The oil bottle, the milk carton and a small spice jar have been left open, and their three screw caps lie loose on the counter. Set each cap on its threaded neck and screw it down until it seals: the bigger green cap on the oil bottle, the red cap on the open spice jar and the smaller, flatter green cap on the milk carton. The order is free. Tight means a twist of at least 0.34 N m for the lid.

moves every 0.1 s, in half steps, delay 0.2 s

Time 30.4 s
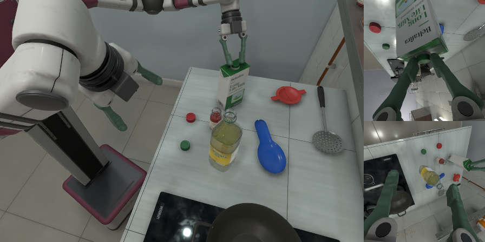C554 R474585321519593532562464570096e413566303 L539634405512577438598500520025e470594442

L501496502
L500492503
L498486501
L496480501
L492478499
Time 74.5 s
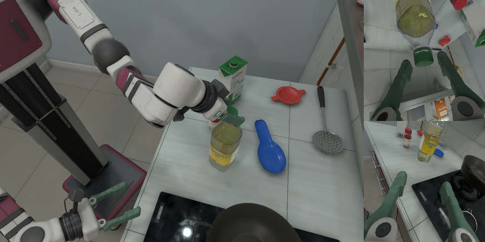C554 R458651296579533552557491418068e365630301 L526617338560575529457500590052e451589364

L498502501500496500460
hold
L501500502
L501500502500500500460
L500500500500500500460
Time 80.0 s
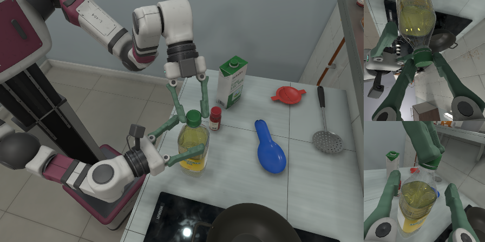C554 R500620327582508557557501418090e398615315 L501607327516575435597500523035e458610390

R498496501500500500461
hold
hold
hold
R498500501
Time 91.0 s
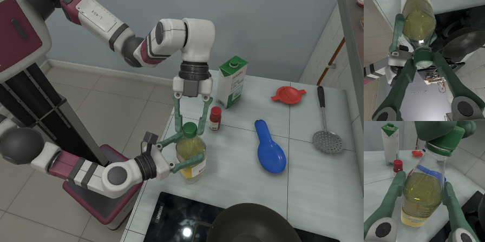C554 R499640329581524553554500416072e399614316 L498618326490582443598500483035e461606389

hold
hold
hold
hold
hold
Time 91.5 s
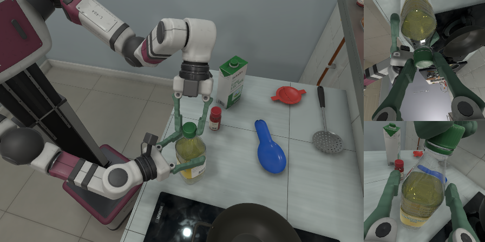C554 R499641328580524555556500417094e400613315 L497618326488582444598500480035e461606389

hold
hold
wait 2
R497498502
hold
hold
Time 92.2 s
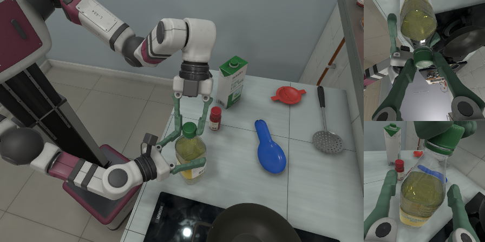C554 R499640328580524555557500418100e400613315 L497618326488582444598500480035e461606389

hold
R482494488 L506490501
R459486473 L512478503500498500500
R435482453 L525460507502494499500
R415480440 L534448513500492497500
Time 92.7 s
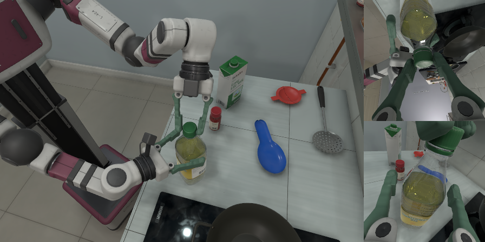C554 R496640327580524555557500418100e394618314 L499618326488582444598501480035e463604389

R409484435 L552454524499488498500
R415490436 L570472533499482498500
R437494449 L574494538499478498500
R458498466 L567510536499478498500
R478498484 L546520526499484498500
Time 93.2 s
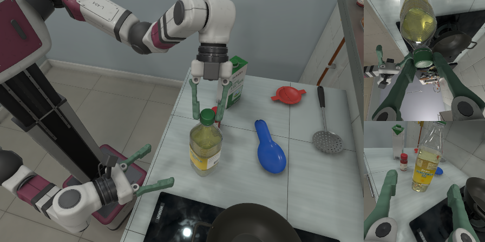C554 R477636312580524554556500417100e379627308 L511610330493582443599501490035e469595391

L527522517500488497500
L513518511
R496498501 L506512508500496500500
L502508506
L503510505500498500523
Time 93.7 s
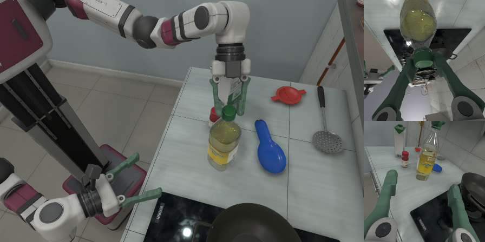C554 R472636307580524555557500418100e375628305 L524617336502582443600500503035e470594395

hold
hold
hold
hold
hold
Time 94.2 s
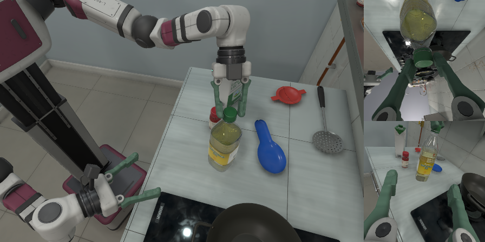C554 R471636307580524555557500418100e375628305 L524618337502582443600500504039e470593395

hold
hold
hold
hold
hold
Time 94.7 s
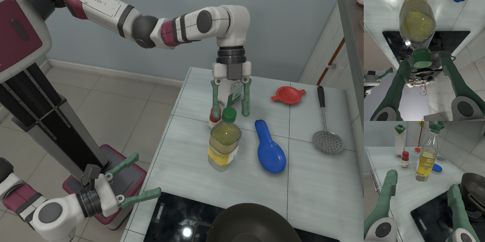C554 R471636307580524555557500418100e375628305 L524618337502582443600500504058e470594395

hold
hold
R502500499
hold
hold
hold
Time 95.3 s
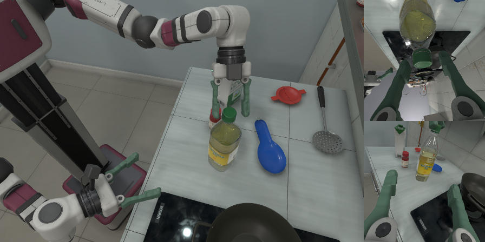C554 R471636307580524555557500418100e375628305 L524618337502582443600500504058e470594395

L498484504503496488500
L495466506507492475500
L488450511511486467500
L483438514515480462500
L478432518515474462500
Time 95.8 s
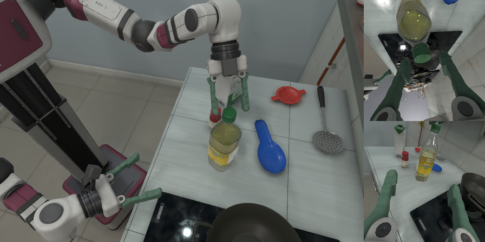C554 R472636307580524555557500418100e375628305 L524614338515583446599488509058e469597395

L478434518511470467500
R499500498 L483448517507472475500
L488464514504480485500
L493482507503490493500
hold
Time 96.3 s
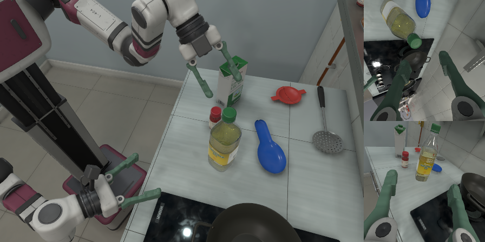C554 R471636307580524555557500418100e375628304 L518597343551577462586458529058e462603387

hold
hold
hold
hold
L500498500
L500498497
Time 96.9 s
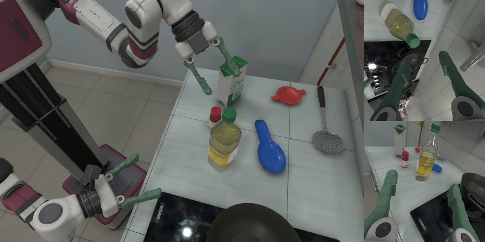C554 R471636307580524555557500418100e375628304 L518596343553577464585457531058e461603385

hold
hold
hold
L498500501
hold
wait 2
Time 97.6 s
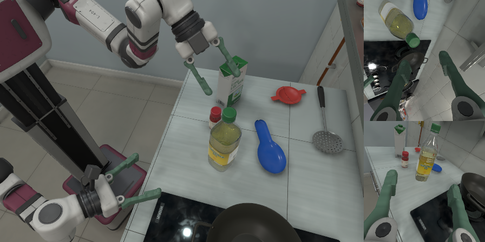C554 R471636307580524555557500418100e375628304 L518596343553577464585457531058e461603384

hold
hold
hold
hold
hold
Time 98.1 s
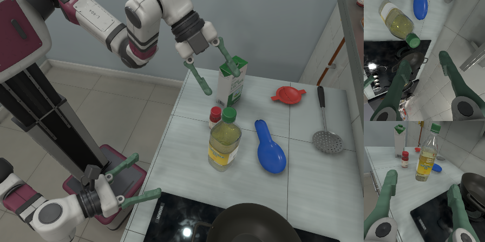C554 R471636307580524555557500418100e375628304 L518596343553577464585457531058e460603384

hold
hold
hold
hold
hold
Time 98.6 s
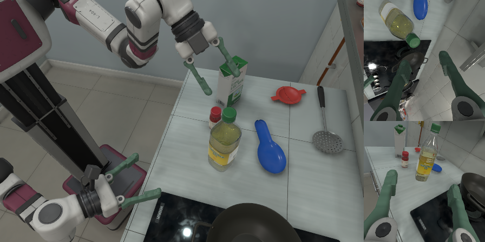C554 R471636307580524555557500418100e375628304 L518596343553577464585457531058e460603384

done
